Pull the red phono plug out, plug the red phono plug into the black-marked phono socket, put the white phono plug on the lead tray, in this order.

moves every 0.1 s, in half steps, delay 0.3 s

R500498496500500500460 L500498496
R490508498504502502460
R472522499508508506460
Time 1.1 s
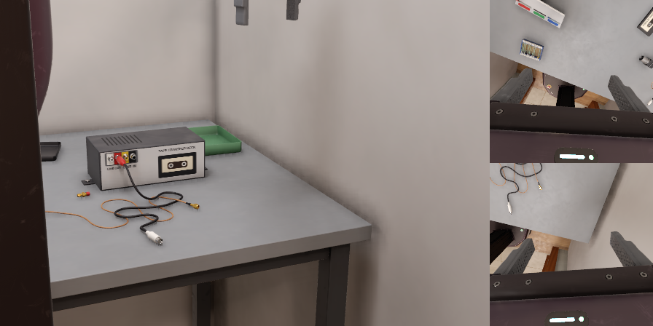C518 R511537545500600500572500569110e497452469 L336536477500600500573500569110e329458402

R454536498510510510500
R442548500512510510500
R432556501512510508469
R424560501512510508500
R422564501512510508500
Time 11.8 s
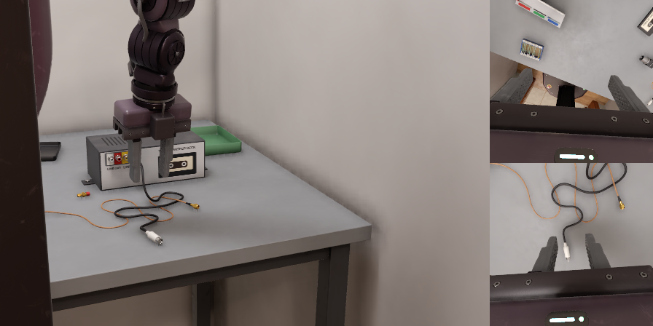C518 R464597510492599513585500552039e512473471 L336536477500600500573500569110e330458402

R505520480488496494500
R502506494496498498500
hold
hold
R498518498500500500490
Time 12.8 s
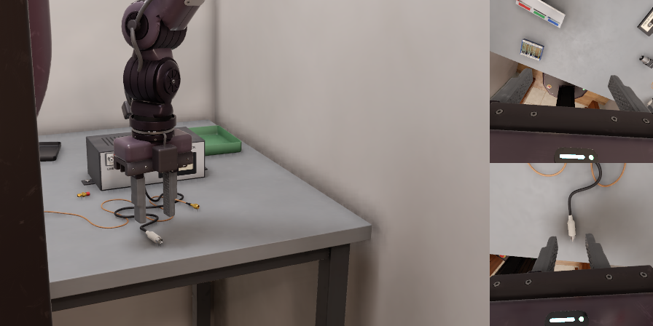C518 R467611502500600499582500558039e510483480 L336536477500600500573500569110e330458402

R500514496
hold
hold
R500498498500498500470
hold
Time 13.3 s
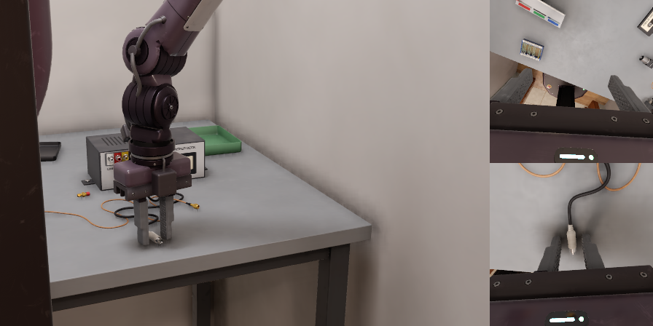C518 R466617502501600500581499558029e509489483 L336536477500600500573500569110e329458402

hold
hold
R500494498
R500476498
R500456498
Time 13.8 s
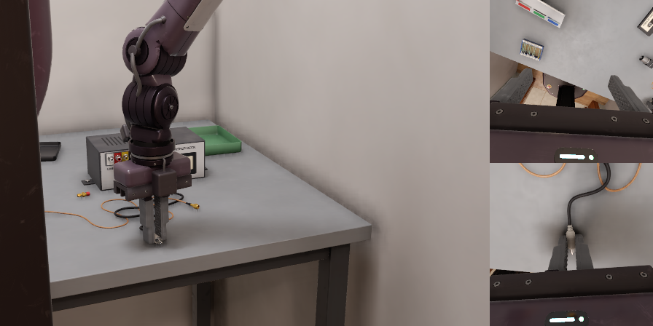C518 R466617502501600500581499559010e509489483 L336536477500600500573500569110e329458402

R500434498
R500420498
R500410496
R500404496
R500404498
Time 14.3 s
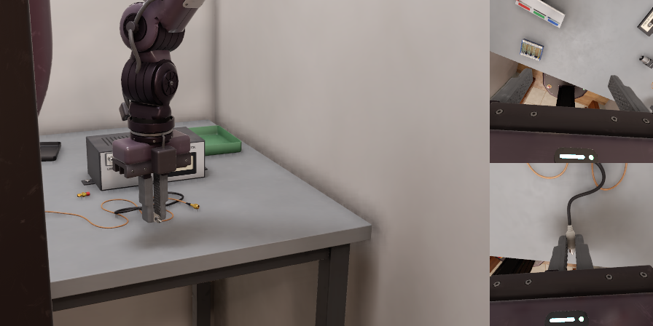C518 R466604502501600500581499559010e510479477 L336536477500600500573500569110e329458402

R500408498
R500416496
R500428496
R500458498
R500486498
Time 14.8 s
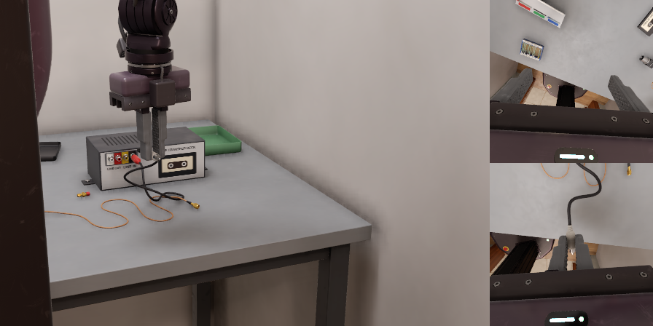C518 R466579502501600501581499559010e512464462 L336536477500600500573500569110e330458402

hold
hold
hold
hold
hold
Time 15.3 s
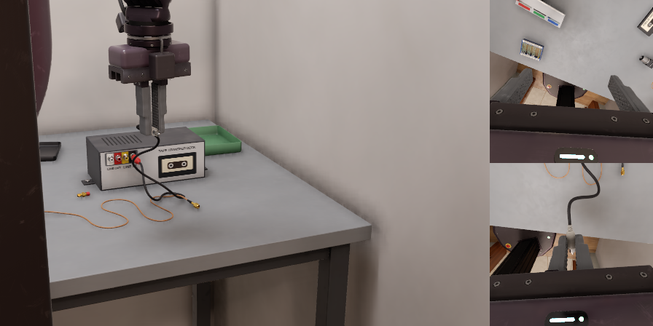C518 R466574502501600500581499559010e512462459 L336536477500600500573500569110e330458402

hold
hold
R518508493498486500500
R540518487496472498500
R561524486498466496500
R571528485498464496500
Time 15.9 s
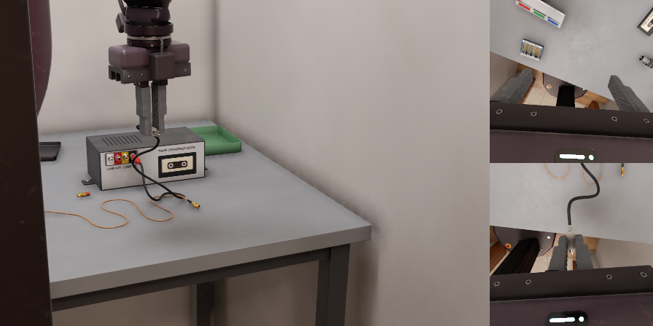C518 R467574502501600500580499560010e512462459 L336536477500600500573500569110e330458402

R577532483498464494500
R579534483498466494500
R581534485498466494500
R581534483498466494500
R579534483500466494500
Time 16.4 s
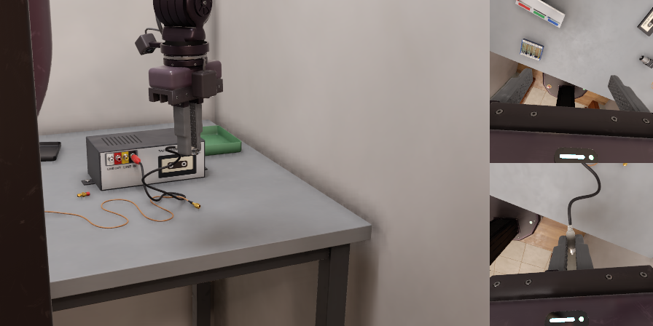C518 R485582498505600498556499583010e510458456 L336536477500600500573500569110e330458402

R579534483500464494500
R581534483500464494500
R579534483500466494500
R579534485500466494500
R579534485500464494500
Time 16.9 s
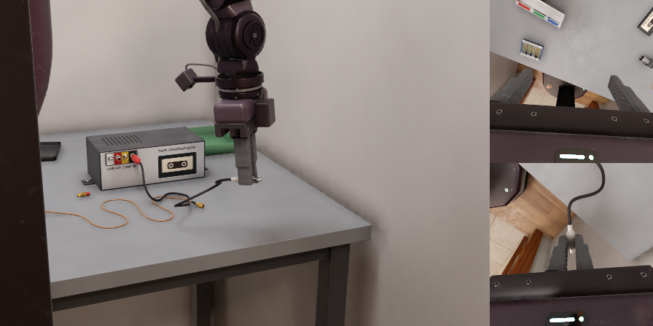C518 R507592495511599499526498596010e509458458 L336536477500600500573500569110e329458402

R573530487502464494500
R565526486502466494500
R554522490502466494500
R542516492502468494500e508518510
R522508493502480496500
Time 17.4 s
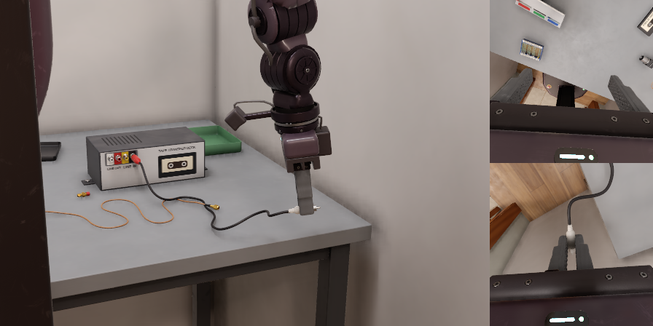C518 R528602492516599504493497600010e510463463 L336536477500600500573500569110e329458402

hold
R500498498
hold
hold
hold
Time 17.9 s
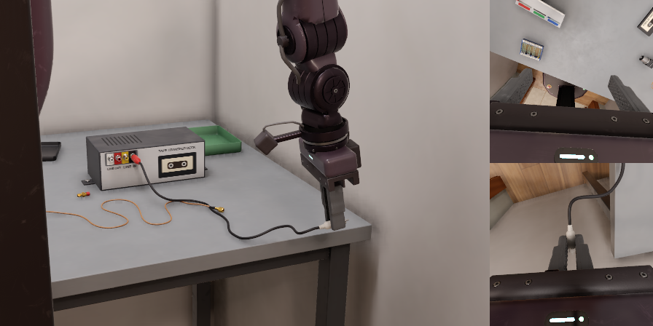C518 R535605491518598508474497597010e511465464 L336536477500600500573500569110e329458402

R500500498
R500500500
hold
hold
hold
R482488505498496502500
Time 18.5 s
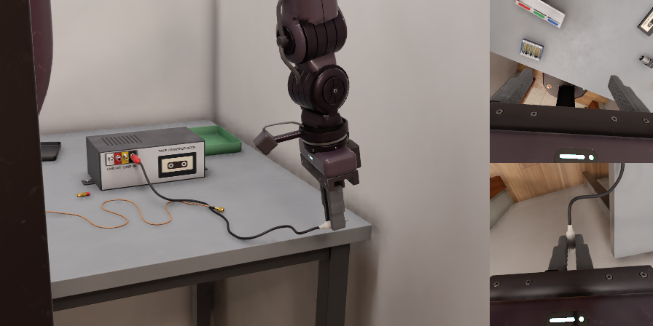C518 R536605491518598508475497597010e511465464 L336536477500600500573500569110e329458402

R461476517498494504500
R443464528498492504500
R431458533496492506500
R425454535496494506500
R423454537498494506500
R422454539498492506500
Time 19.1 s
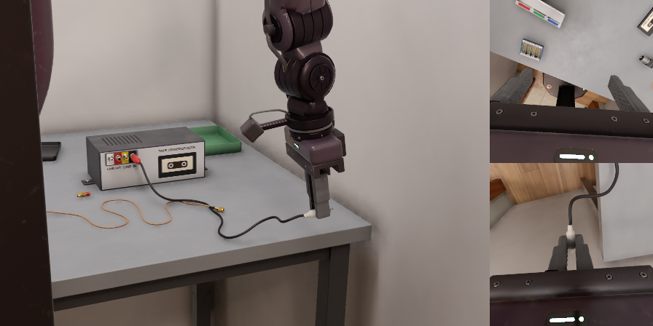C518 R526600496515599507470498595010e508460463 L336536477500600500573500569110e329458402

R422452539496492506500
R420452539496492506500
R420454539498492506500
R421454537498494504500
R423452537498494504500
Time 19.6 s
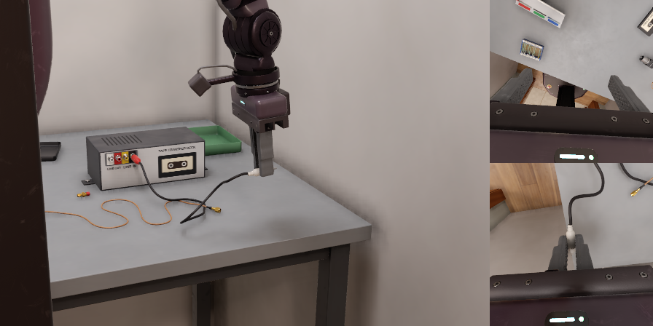C518 R505587507510599504464499593010e504454462 L336536477500600500573500569110e329458402

R423452537498492506500
R420454539498492506500
R427456537498492506500
R433460532496492506500
R443466526496494506500
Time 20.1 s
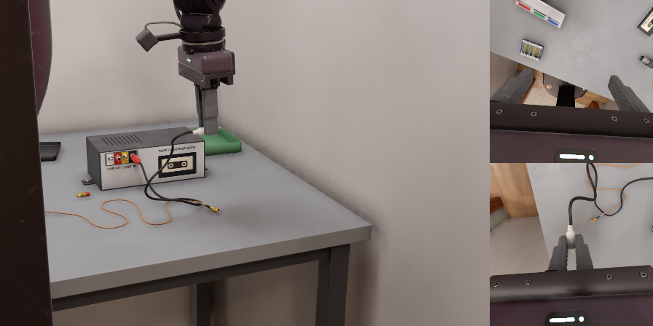C518 R483574518505600503457500590010e502454465 L336536477500600500573500569110e329458402

R455472520498494504500
R474482511500496504500
hold
hold
hold
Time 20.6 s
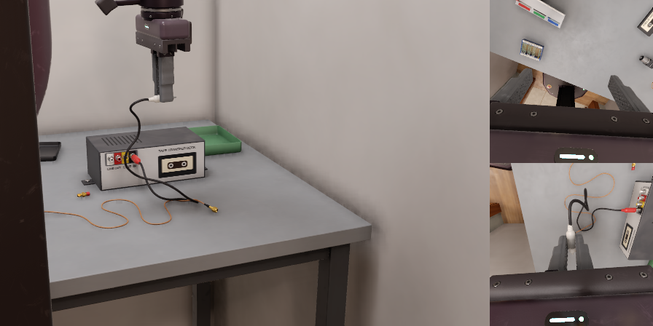C518 R467565526500600500451500587010e500455470 L336536477500600500573500569110e329458402

hold
hold
B501498502
B505490508
B510480517
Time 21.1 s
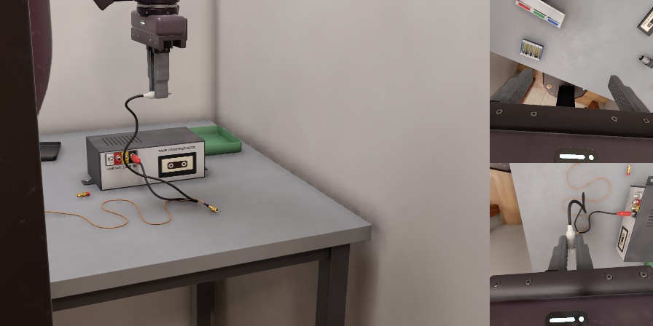C518 R466565526500600500451500587010e500455470 L336536477500600500573500569110e329458402

B516470525
B521462532
B524456537
B526453540
B528451542
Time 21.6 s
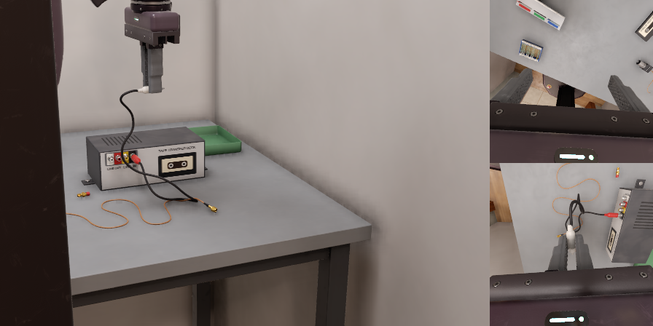C518 R461565538500600500446500584010e497455489 L334535481500600500568500573110e333458409

B527452542
B525455540
B522460535
B519466529
B514474522
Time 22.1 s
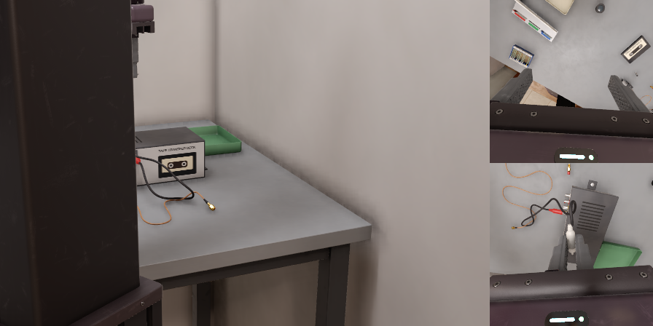C518 R445565572500600500434500575010e488455527 L328536496500600500556500583110e338458422

B508484513
hold
hold
hold
hold
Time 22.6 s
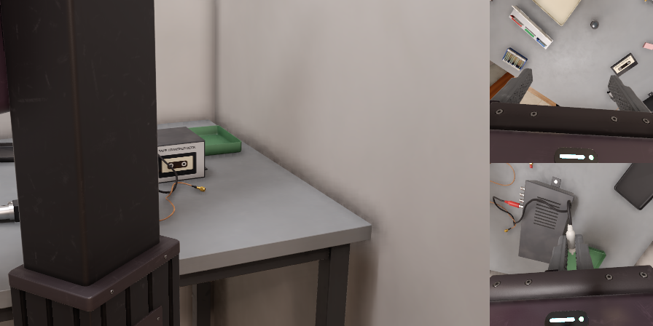C518 R433566589500600499428500569010e482455544 L323536504500600499549501587110e339458428

hold
hold
hold
hold
hold
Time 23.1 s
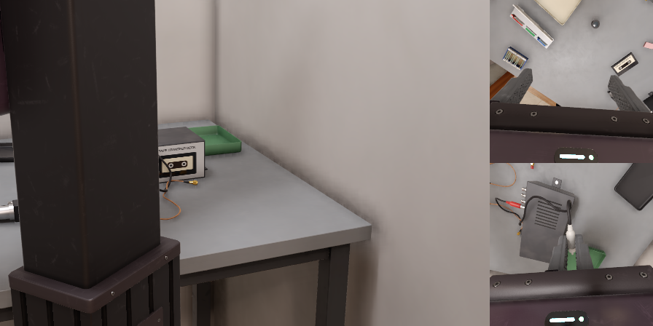C518 R433565588500600500428500569010e482455544 L323536503500600500549500587110e339458429

hold
hold
hold
R515508515500498500500
R531516529500494500500
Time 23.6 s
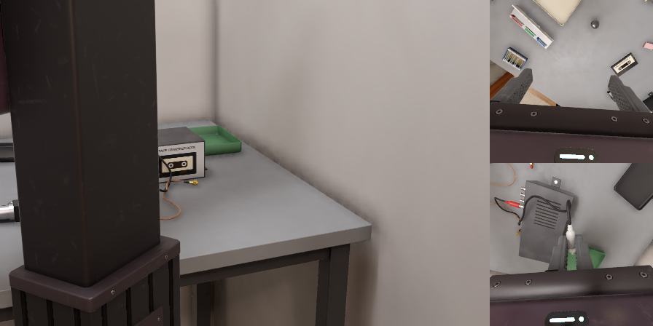C518 R434565588500600500428500569010e482455544 L323535503500600500549500587110e339458429

R544524544500492500500
R554528554502492500500
R560534562502494500500
R564536566502494500500
R564536566500492500500
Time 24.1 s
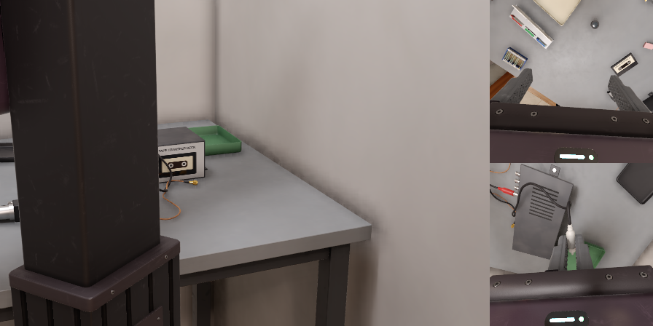C518 R441570596500600499425500566010e481457547 L323536503500600500549500587110e339458429

R564538566502492500500
R560548562502494500500
R554560554502494500500
R542574542502494498500
R529584529502492498500
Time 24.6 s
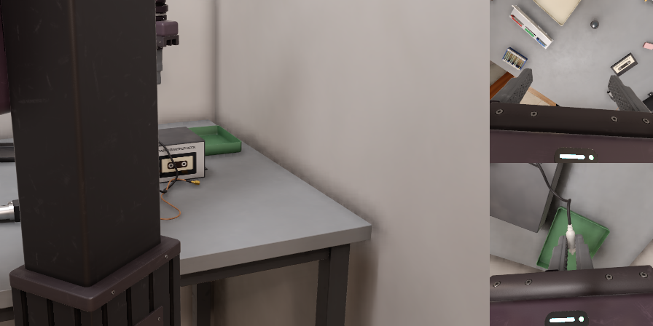C518 R458581615500600499421500561010e479468556 L323536503500600500549500587110e339458429

R513586515502492500500
R506582502502494500500
R500570496502494500500
R500556496
R500542496
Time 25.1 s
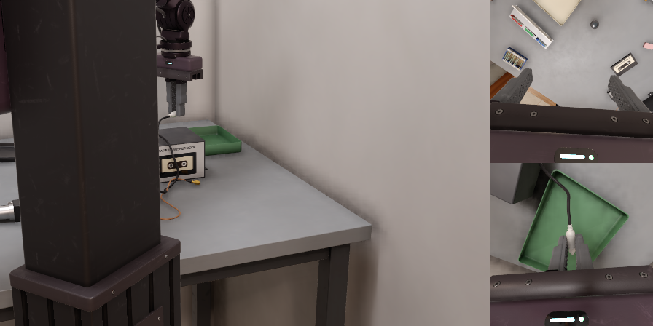C518 R466603625500600499417500555010e477487565 L323536503500600500549500587110e339458429

R502530494
R502514496
hold
R500496494
hold
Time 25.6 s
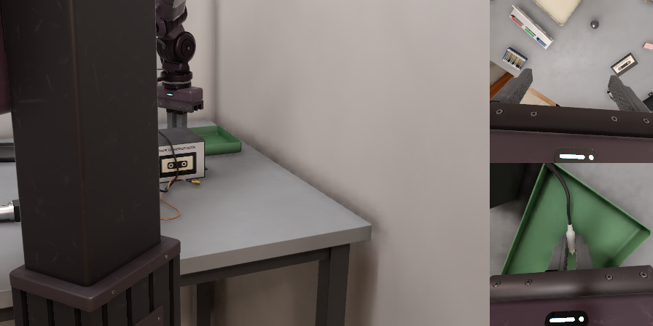C518 R466616625500600500415500553010e479499566 L323536503500600500549500587110e339458429

R500496494500498500520
hold
hold
hold
hold
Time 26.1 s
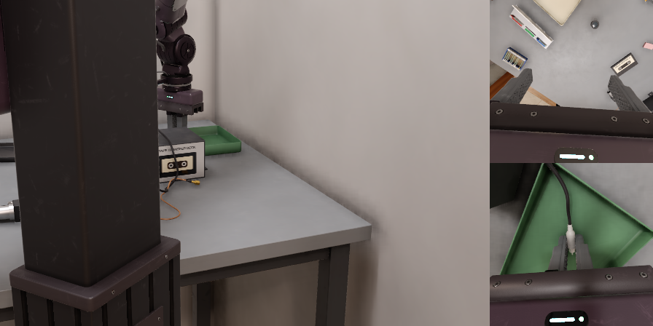C518 R466616625500600500415500553010e479499566 L323536503500600500549500587110e339458429

hold
R502492494
R502472494
R500446494
R500422494
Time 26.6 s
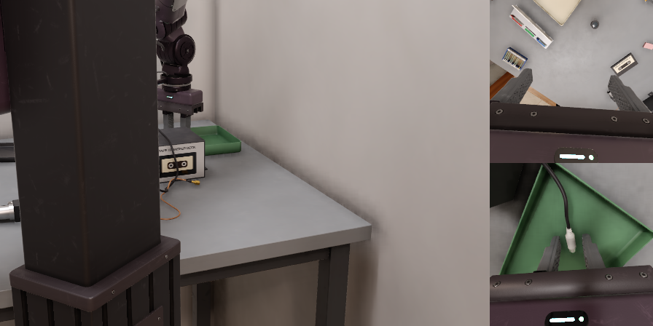C518 R466616625500600500415500553030e479499566 L323536503500600500549500587110e339458429

R502406492500504500500
R503398486500516500500e495420478
R507400474500528500500
R514418446500534500500
R521444419500536502500
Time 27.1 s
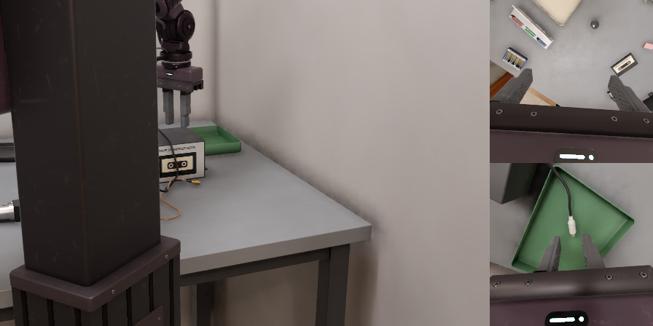C518 R466598625500600500417500555030e477478562 L323536503500600500549500587110e339458429

R524472403498536502500
R526492395498534500500
R524500393498534500500
R524502395500536500500
R524502395500536500500
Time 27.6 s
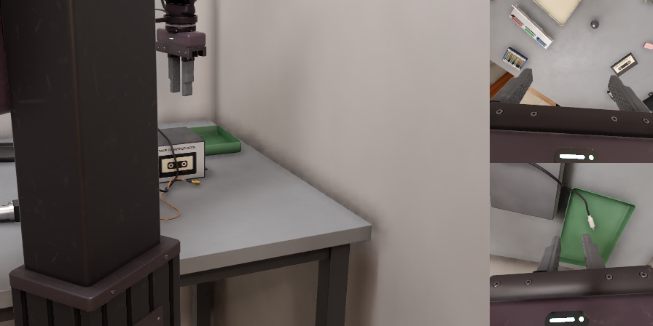C518 R471583606500600500439500579030e486461547 L324536503500600500549500587110e339458429

R524502395500534500500
R526510395498534500500
R524522403498536500500
R517540427500536500500
R510556452500534500500
